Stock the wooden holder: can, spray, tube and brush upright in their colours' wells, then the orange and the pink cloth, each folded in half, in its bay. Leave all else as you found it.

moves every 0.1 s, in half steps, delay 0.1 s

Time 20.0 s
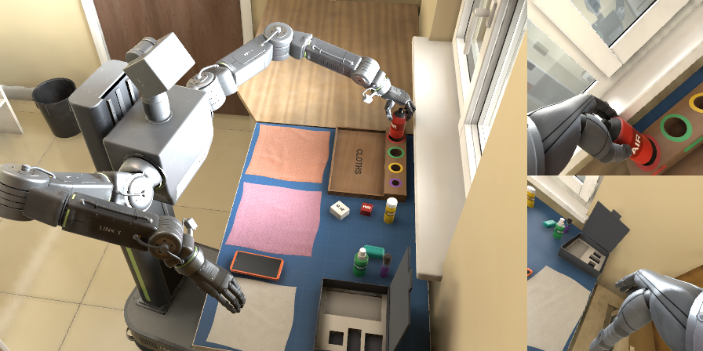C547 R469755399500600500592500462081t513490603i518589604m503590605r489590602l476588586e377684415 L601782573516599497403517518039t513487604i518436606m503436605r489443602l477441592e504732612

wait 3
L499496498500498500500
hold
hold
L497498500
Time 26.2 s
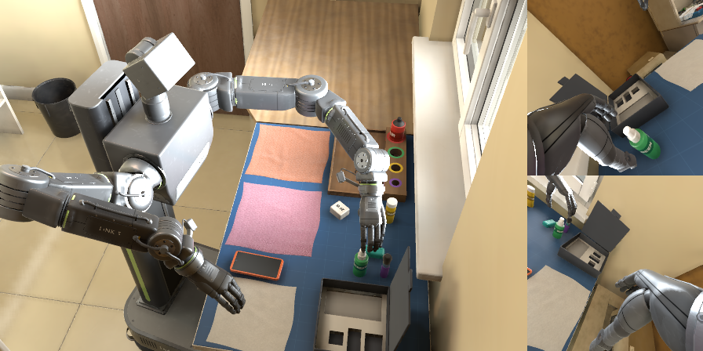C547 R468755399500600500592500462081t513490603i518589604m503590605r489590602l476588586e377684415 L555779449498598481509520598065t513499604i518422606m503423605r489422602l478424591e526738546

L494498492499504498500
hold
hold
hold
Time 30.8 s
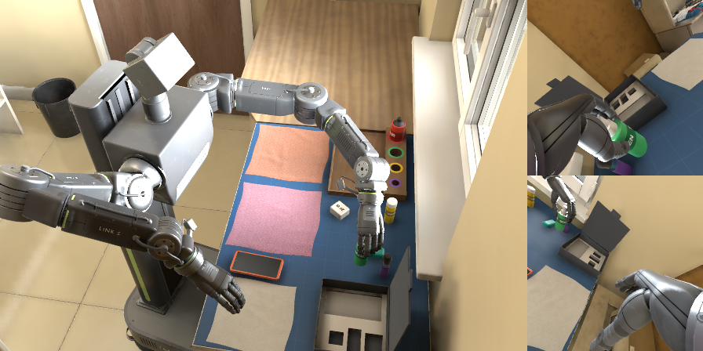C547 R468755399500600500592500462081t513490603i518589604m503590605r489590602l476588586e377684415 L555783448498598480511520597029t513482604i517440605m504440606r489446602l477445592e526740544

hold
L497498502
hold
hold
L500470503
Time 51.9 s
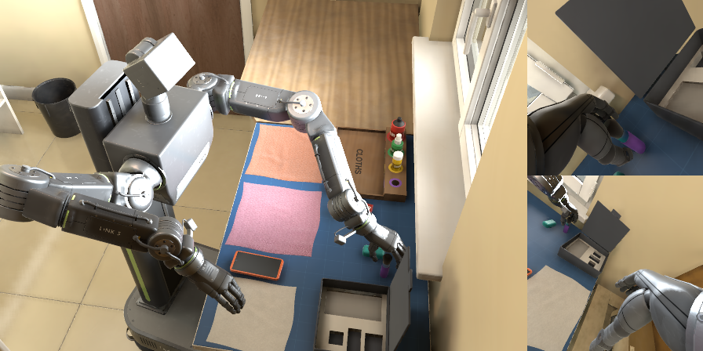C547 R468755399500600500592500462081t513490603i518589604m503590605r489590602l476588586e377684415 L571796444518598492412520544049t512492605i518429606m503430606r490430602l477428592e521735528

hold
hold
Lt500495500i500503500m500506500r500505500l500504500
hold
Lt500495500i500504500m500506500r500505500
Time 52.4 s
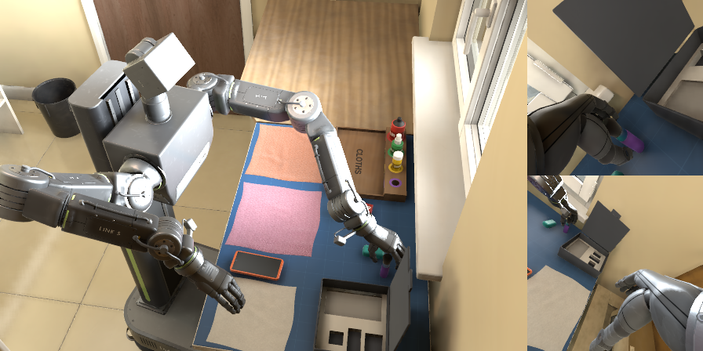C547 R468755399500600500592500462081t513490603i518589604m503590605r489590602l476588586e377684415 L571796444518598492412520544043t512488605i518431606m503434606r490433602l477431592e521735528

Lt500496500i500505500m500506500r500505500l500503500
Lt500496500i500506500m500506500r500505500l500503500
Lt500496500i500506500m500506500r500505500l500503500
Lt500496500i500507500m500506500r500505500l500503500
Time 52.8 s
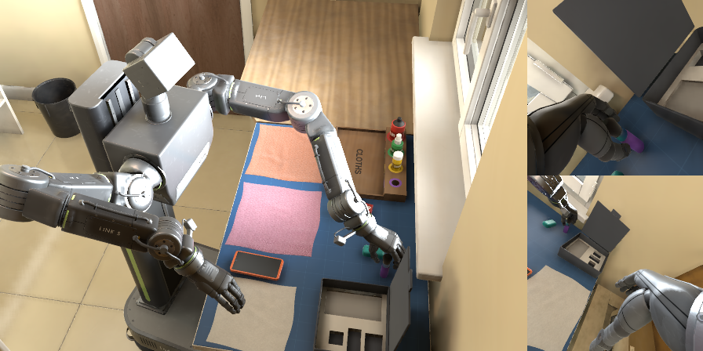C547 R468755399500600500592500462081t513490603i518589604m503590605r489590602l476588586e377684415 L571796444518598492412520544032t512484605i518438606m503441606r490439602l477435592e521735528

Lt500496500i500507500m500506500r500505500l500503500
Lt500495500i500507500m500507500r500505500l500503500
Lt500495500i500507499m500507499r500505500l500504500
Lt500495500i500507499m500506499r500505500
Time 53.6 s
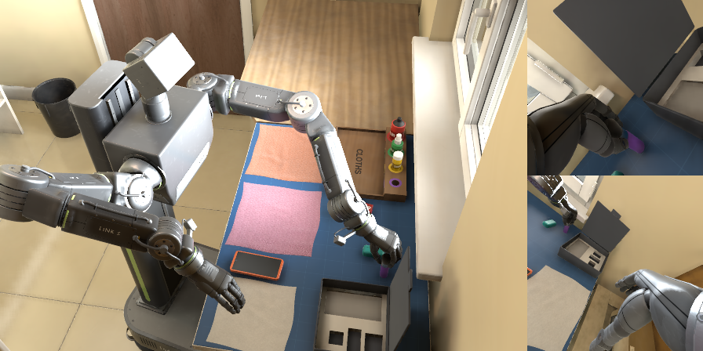C547 R468755399500600500592500462081t513490603i518589604m503590605r489590602l476588586e377684415 L571796444518598492412520544014t513476605i518449605m503452605r490454602l477447592e521735528

Lt502481493i499509496m501505497
L500482503t501483494
L500454503t501484495i500511497m501507498r500501500l500503500
L500430503m500507497
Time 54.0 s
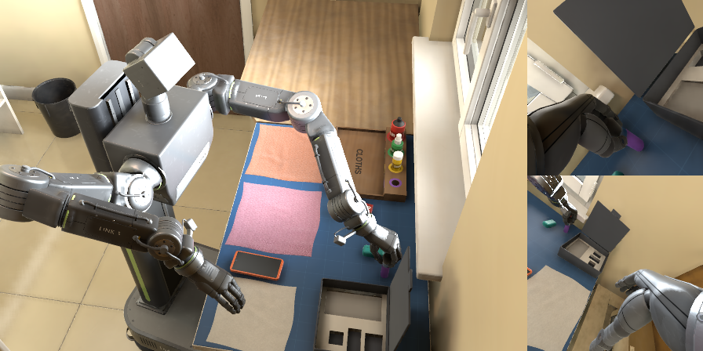C547 R468755399500600501592500462081t513490603i518589604m503590605r489590602l476588586e377684415 L571794444518598492412520544012t513474604i518449605m504451605r490456602l477453592e521734528

L500418503i499511496
L497430502
L497454502
hold
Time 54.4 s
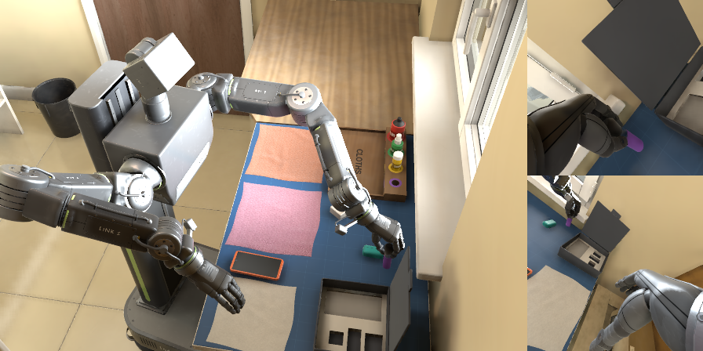C547 R468755399500600500592500462081t513490603i518589604m503590605r489590602l476588586e377684415 L571783444518598492412520544012t513475604i518450605m503452605r490456602l477455592e521729530

L500490503
hold
hold
hold
L505498528500498500500
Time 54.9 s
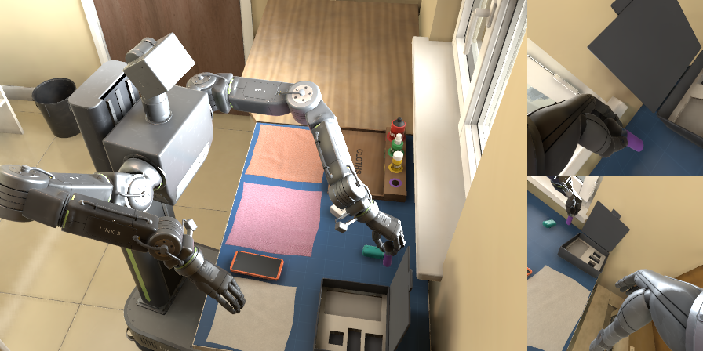C547 R468755399500600501592500462081t513490603i518589604m503590605r489590602l476588586e377684415 L571782444518598492412520544012t513475604i518450605m503452605r490456602l477455592e521728530

L514498557500494500500e513488542
L523498594498490501500e521482574
L531498618500488503500e521478594
L534496633500486503500
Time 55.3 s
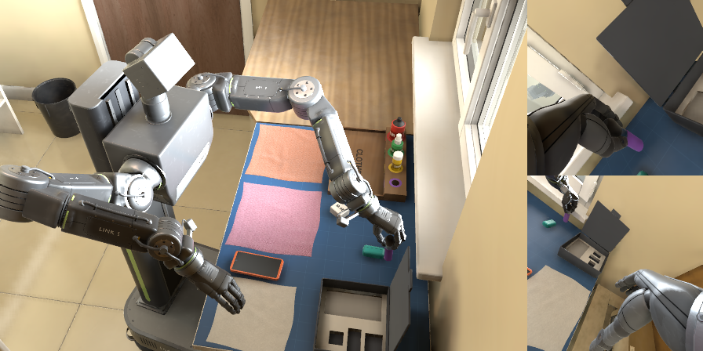C547 R468755399500600501592500462081t513490603i518589604m503590605r489590602l476588586e377684415 L574782455518598492410520540012t513475604i518450605m503452605r490456602l477455592e524726539

L535496637502486503500
L533498639502486503500
L535498640502484503500e502490605
L535496640502484503500e497492601
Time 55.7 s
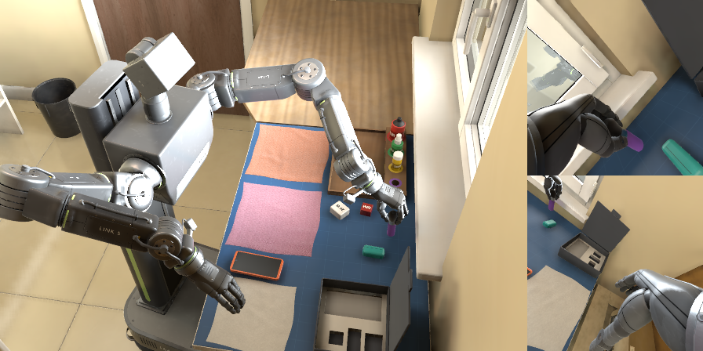C547 R468755399500600501592500462081t513490603i518589604m503590605r489590602l476588586e377684415 L579782474517598494408518534012t513475604i518450605m503452605r490456602l477455592e526724557

L536496639502484503500e489492601
L536496639502486503500e486494597
L536498639502486503500
L535498637502486503500
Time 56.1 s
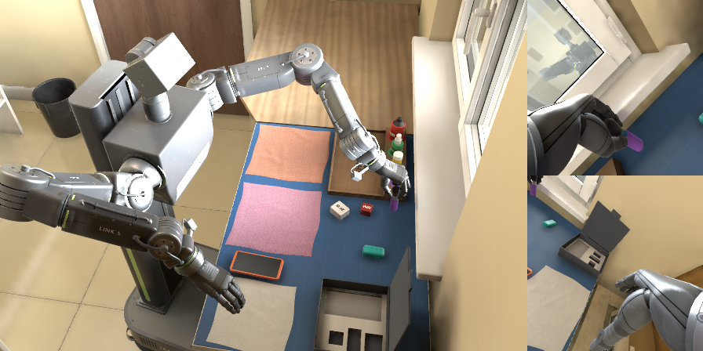C547 R468755399500600501592500462081t513490603i518589604m503590605r489590602l476588586e377684415 L585782496516599496405517526012t513475604i518450605m503452605r490456602l477455592e524723573

L533498631501486502500
L527506609501488502500
L519512585
L513522559501494502500t500483495m501506498e489508530
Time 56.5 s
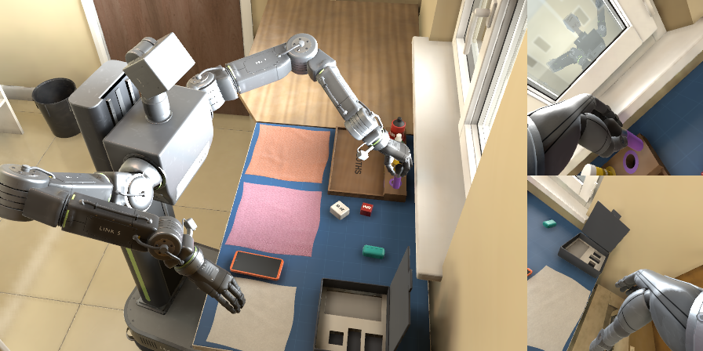C547 R468755399500600500592500462081t513490603i518589604m503590605r489590602l476588586e377684415 L590782515515599497403515520012t513475604i518450605m503452605r490456602l477455592e521725585

L509524540
L505520524
hold
L499504506
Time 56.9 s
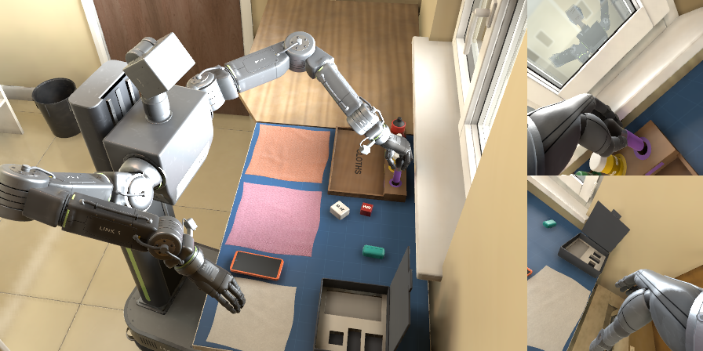C547 R469755399500600500592500462081t513490603i518589604m503590605r489590602l476588586e377684415 L591785521514599498403515518012t512475604i518450605m504452606r490456602l477455592e520726587

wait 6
L497498500
hold
hold
L498502497501500502500
L498506494
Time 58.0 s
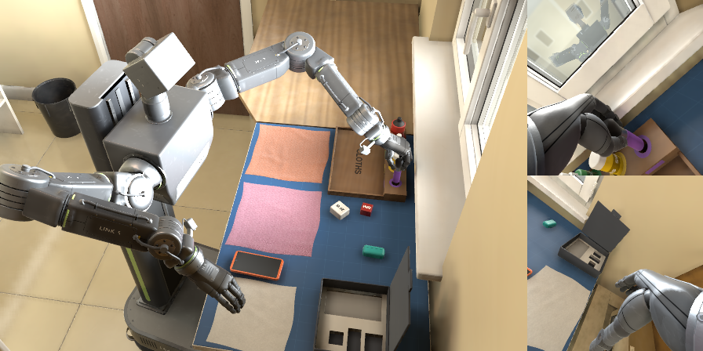C547 R468755399500600500592500462081t513490603i518589604m503590605r489590602l476588586e377684415 L591786522514599498403514518012t512475604i518450605m504452606r490456602l477455592e520726587

L498516494504500502500
L498528497
L497540500
L497546500500500500500
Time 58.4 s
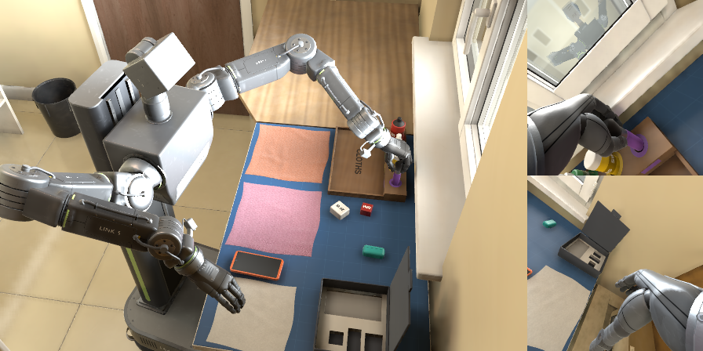C547 R468755399500600500592500462081t513490603i518589604m503590605r489590602l476588586e377684415 L591790521513599500403513518012t512475604i518450605m504452606r490456602l477455592e521727585

L498536501
hold
hold
hold
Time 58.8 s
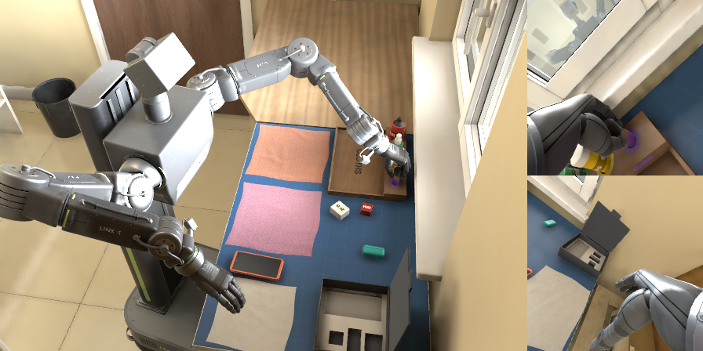C547 R468755399500600500592500462081t513490603i518589604m503590605r489590602l476588586e377684415 L591794521513599500403513518012t512475604i518450605m504452606r490456602l477455592e521730585

hold
hold
Lt502483495i500509497m500507497
L498502501
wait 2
Rt500502501i500498501m500497500r500497500l500498501 Lt501488496i499507497m501505497
Rt500508501i500492501m500492500r500492500l500494503 L498502501500502500500t500496499i500502499m500502499
Rt500511501i500488501m500488500r500488500l500492504 Lt500501500i500499500m500499500r500499500l500499500
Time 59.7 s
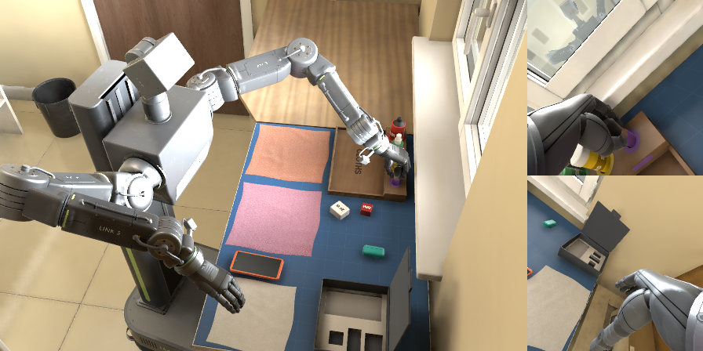C547 R468755399500600500592500462081t513493604i518586605m503586605r490586602l476585587e377684415 L591794521513599500403513518012t512475605i519450605m503452605r490456602l477455592e521730585

Rt500512500i500488500m500488500r500488500 L498500501t500501500i500499500m500499500r500498500l500498500
Rt500504500i500499500m500499500r500495500l501495502 L498500501500502500500t500502500i500498500m500498500r500497500l500497500
Rt500513500i500495500m500497500r500495500l501494502 Lt500502500i500498500m500498500r500497500l500497500
Rt500504500i500498500r500498500l500495502 L498498501500504500500t500505500i500494500m500492500r500493500l501494500
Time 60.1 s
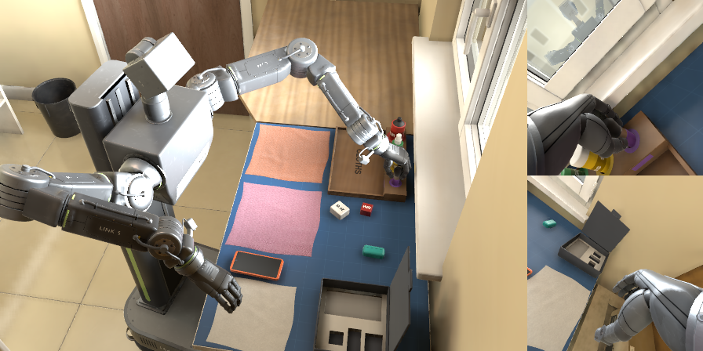C547 R469755399500600500592500462061t513504605i518577606m503578605r490576602l477577591e377684415 L591795521513599500403513519017t512478605i519447605m503449605r490453602l477452592e521730585

Ri500497500m500495500r500496500 L498496501t500509500i500489500m500487500r500487500l500484500
Rt500504500i500498500m500498500r500498500 L498484501t500513500i499485500m500485500r500484500l499483500
Rt501520498i500490500m500495500 L498476501t500512500i499486500m500485500r500482500l500484500
Rt500499500i500499500m500498500e488532474 L498476501m500491500r500486500l501489499
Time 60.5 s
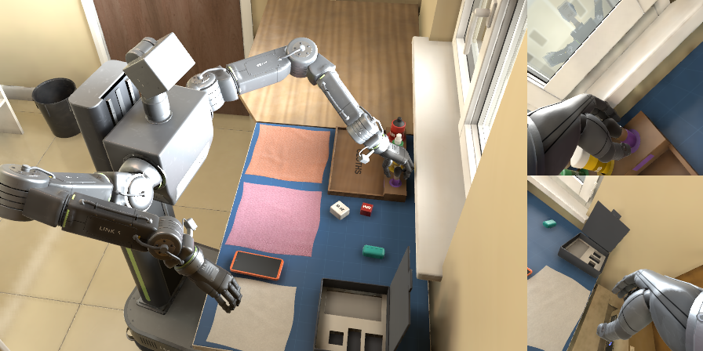C547 R468755399500600500592500462045t513514605i518571606m503573605r490572602l477574592e377684415 L591793521513599499403513521045t512490605i518432605m503433606r490436602l476434593e521729585

Ri500501500e475566449
Re468600429 Li500499500l500496499
Re474616423
Re483624426
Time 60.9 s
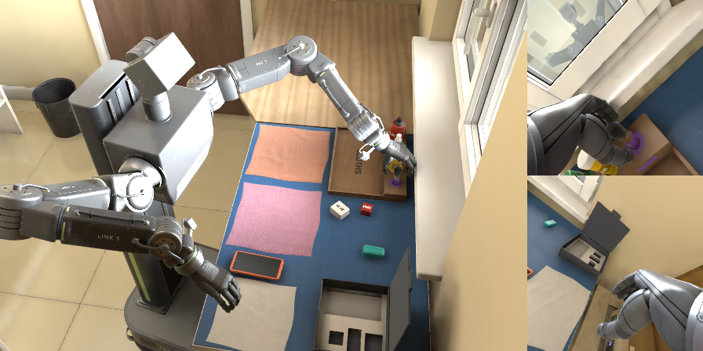C547 R468755399500600501592500462051t513508605i518571606m503572605r490572602l477574592e372697406 L591791521513599499403513521053t512494605i518428605m503429606r490428602l477427591e521729586

Re494626430
Re503622439
Re511614447
Re517598458
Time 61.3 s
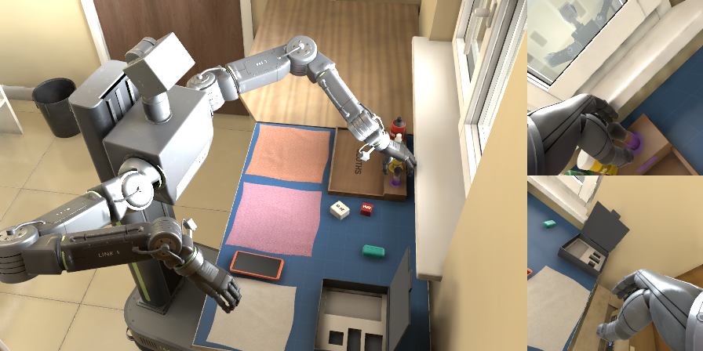C547 R468755399501600501592500462052t513507605i518571606m503572605r490572602l477574592e371716397 L591791521513599499403513521053t512494605i518428605m503429606r490428602l477427591e521729586

Re520586466
Re523570474
Re519558479
Re517548483
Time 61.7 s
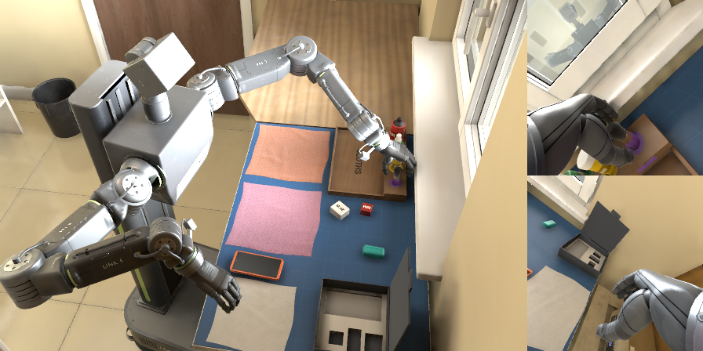C547 R468755399500600501592500462052t513507605i518571606m503572605r490572602l477574592e374727392 L591791521513599499403513521053t512494605i518428605m503429606r490428602l477427591e521729586

R500500503e517540486 L498492501
R504504509 L493460500500502500500e495478504
R515512521 L485428496e490464510
R536528546500502500500 L463430490500506503500e488462514
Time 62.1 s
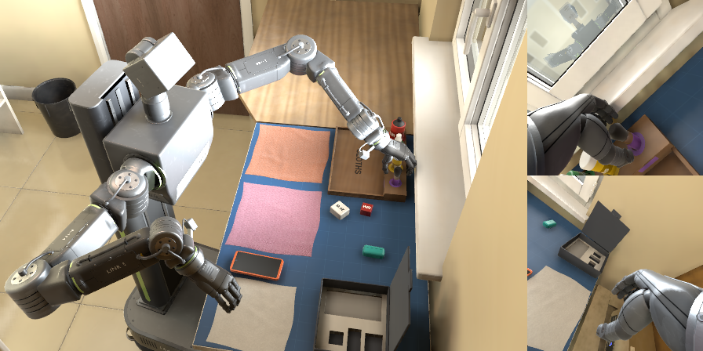C547 R469756400500600500592500462052t513507605i518571606m503572605r490572602l477574592e377733390 L591787521513599499403513521053t512494605i518428605m503429606r490428602l477427591e520726586

R558544569499504498500 L444458484500508503500
R569552581 L437490481501510504500
R570552583e611514469 L439510480501510504500e496500508
R567550582500502497500e610496478 L440516482501510504500e498498504
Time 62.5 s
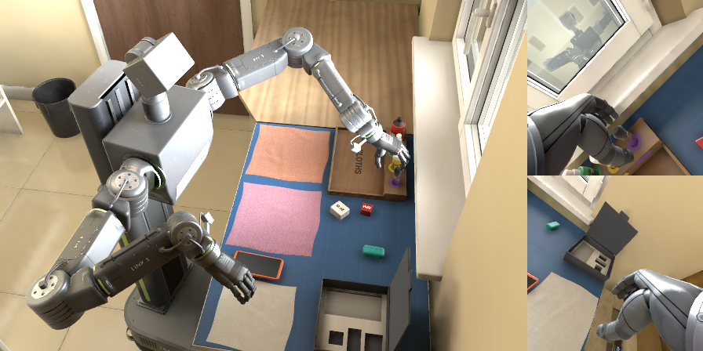C547 R479763411500600500592500460052t513507605i518571606m503572605r490572602l477574592e391736385 L582783518512599499404512526053t512494605i518428605m503429606r490428602l477427591e518723589

R569552586e622478484 L434520481501510504500e495504511
R574558592498504497500e639468491 L426522479501512504500e497508510
R580564597e657462502 L422526477501512504500e497510510
R584566600499504498500e666454518 L421526476499512506500e500508503
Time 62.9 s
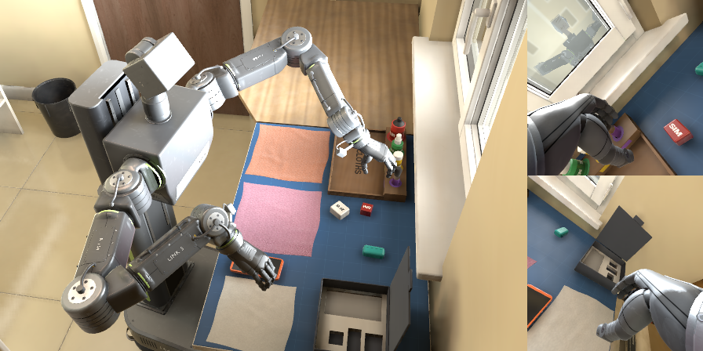C547 R491772424501600500591499459052t513507605i518571606m503572605r490572602l477574592e412732383 L571786514510600499406510531053t512494605i518428605m503429606r490428602l477427591e518724591

R585566601499504498500e671448535 L421528476499512506500
R584566602e669440553 L421526476499512506500
R584566602499504496500e669442573 L421526476501512504500
R584566602e662442591 L421526476501512504500
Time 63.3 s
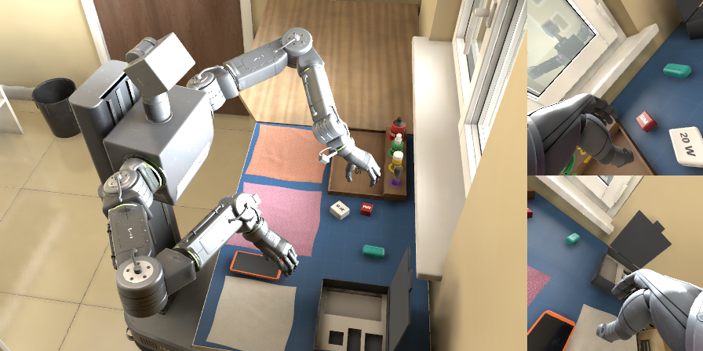C547 R504782440502600499590498457052t513507605i518571606m503572605r490572602l477574592e438724390 L559790510507600498407507537053t512494605i518428605m503429606r490428602l477427591e518725591

R584566602499504496500e656446610 L420526474501514504500
R579564596e639456617 L424526476499512506500
R570554583499504498500e613484601 L433522479501510504500
R554542565e581502577 L449516485501508504500
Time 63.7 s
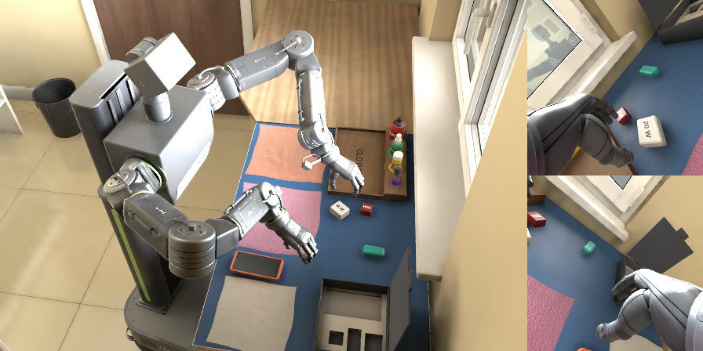C547 R517792455503600498589496455052t513507605i518571606m503572605r490572602l477574592e461716407 L548795506505600498410505543053t512494605i518428605m503429606r490428602l477427591e519727589

R532526541e547512545 L467508489
hold
hold
hold
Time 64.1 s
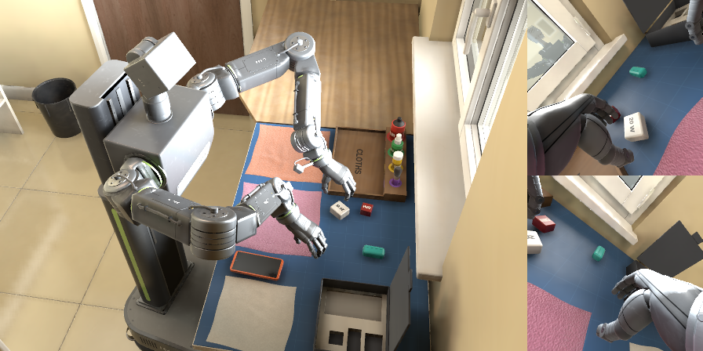C547 R521796460503600498589496455052t513507605i518571606m503572605r490572602l477574592e467717413 L544796505504600498411504545053t512494605i518428605m503429606r490428602l477427591e519727588

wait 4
R496498498 L497498500
L496498498
hold
R497498500
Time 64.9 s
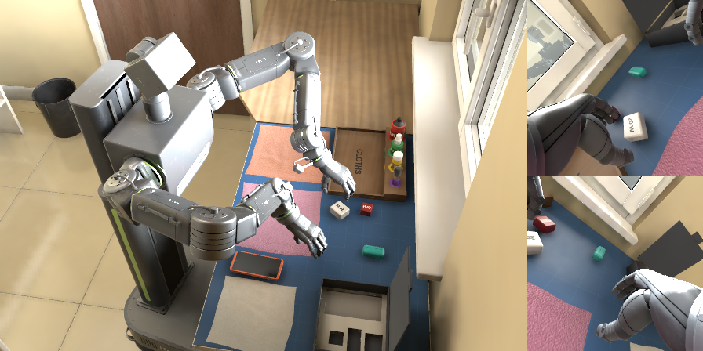C547 R521796460503600498589496455052t513507605i518571606m503572605r490572602l477574592e467717412 L544796505504600498411504545053t512494605i518428605m503429606r490428602l477427591e520727588

hold
hold
B499501501
B494507506
B486517515
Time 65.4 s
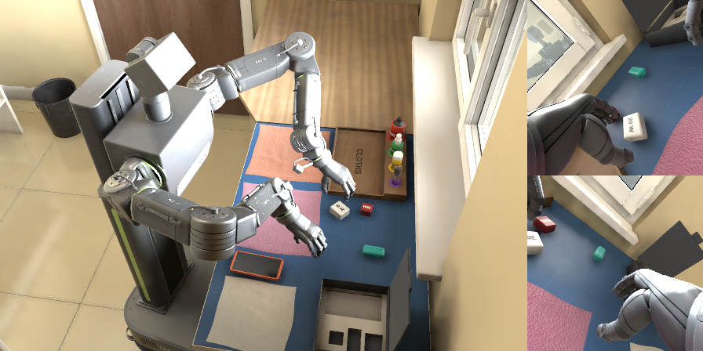C547 R521796461503600498589496455052t513507605i518571606m503572605r490572602l477574592e467717414 L543796506503600499411504545053t512494605i518428605m503429606r490428602l477427591e519727590

B477528524
B469537532
B462544538
B458549542
